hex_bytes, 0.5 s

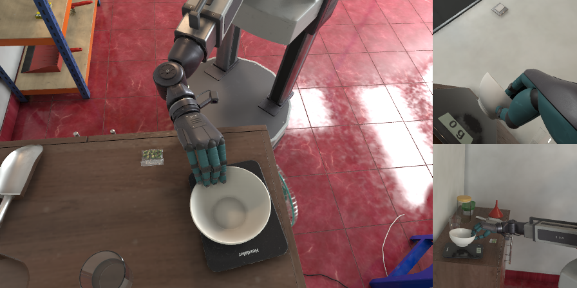R 40 547 240, 25 65 -72, 36 -75 -55, 5, tips 16 36 122, 21 60 122, 5 52 121, -13 55 119, -27 61 108. Camera 636, 6 86 50, 100 -7 0

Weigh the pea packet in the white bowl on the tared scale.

8B77F788D7FD85F7BDFFF8008008008008008008008008008008008008017F17F2
